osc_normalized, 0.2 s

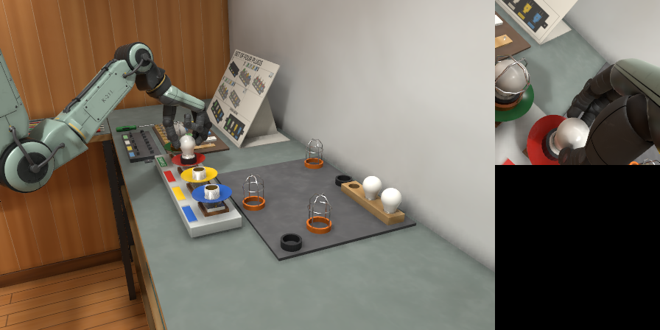R 435 328 128, 0 0 -100, 92 39 0, 37, tips 19 28 148, 31 84 150, 8 84 150, -13 50 68. Base. Camera 419 -762 512, 15 91 -39, 98 -17 -3

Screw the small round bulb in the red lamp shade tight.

[0.000, 0.000, 0.000, 0.007, 0.000, -0.438, 0.61, 0.002, 0.006, -0.001, 0.000, 0.000, 0.000, 0.000, 0.000, 0.000, 0.000, 0.000, 0.000, 0.000, 0.000, 0.000]
